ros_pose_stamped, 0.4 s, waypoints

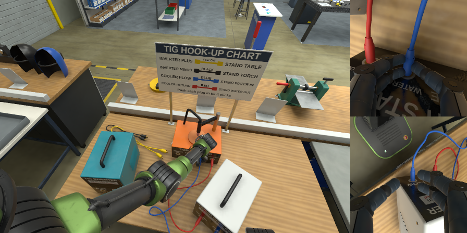R 168 -190 190, 7 37 -93, 42 83 36, 27, tips 0 -22 145, 12 22 146, -12 21 147. L 597 -60 70, 14 -26 -96, -3 96 -26, 7, tips 0 12 144, 12 -13 146, -12 -12 144. Base. Camera 103 12 979, 67 11 -74, 17 -99 0
right_pose: {position: {x: 0.1677, y: -0.1897, z: 0.1896}, orientation: {x: -0.217, y: -0.957, z: -0.191, w: 0.005}}
right_gripper: {position: 0.0269}
right_thumb: {thumb_x: 0.0000, thumb_y: -0.0224, thumb_z: 0.1454}
right_index: {index_x: 0.0115, index_y: 0.0219, index_z: 0.1462}
right_middle: {middle_x: -0.0115, middle_y: 0.0214, middle_z: 0.1469}
left_pose: {position: {x: 0.5973, y: -0.0598, z: 0.0697}, orientation: {x: -0.026, y: 0.989, z: -0.131, w: 0.068}}
left_gripper: {position: 0.0070}
left_thumb: {thumb_x: 0.0000, thumb_y: 0.0120, thumb_z: 0.1443}
left_index: {index_x: 0.0115, index_y: -0.0125, index_z: 0.1456}
left_middle: {middle_x: -0.0115, middle_y: -0.0118, middle_z: 0.1445}
base: {forward: 0.0000, left: 0.0000, turn_left: 0.000}

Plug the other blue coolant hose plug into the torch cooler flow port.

right_pose: {position: {x: 0.1715, y: -0.1897, z: 0.1890}, orientation: {x: -0.218, y: -0.957, z: -0.191, w: 0.006}}
right_thumb: {thumb_x: 0.0000, thumb_y: -0.0229, thumb_z: 0.1456}
right_index: {index_x: 0.0115, index_y: 0.0220, index_z: 0.1461}
right_middle: {middle_x: -0.0115, middle_y: 0.0213, middle_z: 0.1470}
left_pose: {position: {x: 0.5994, y: -0.0601, z: 0.0692}, orientation: {x: -0.030, y: 0.988, z: -0.130, w: 0.073}}
left_gripper: {position: 0.0000}
left_thumb: {thumb_x: 0.0000, thumb_y: -0.0196, thumb_z: 0.1237}
left_index: {index_x: 0.0115, index_y: 0.0128, index_z: 0.1325}
left_middle: {middle_x: -0.0115, middle_y: 0.0114, middle_z: 0.1329}
base: {forward: 0.0006, left: 0.0000, turn_left: 0.000}
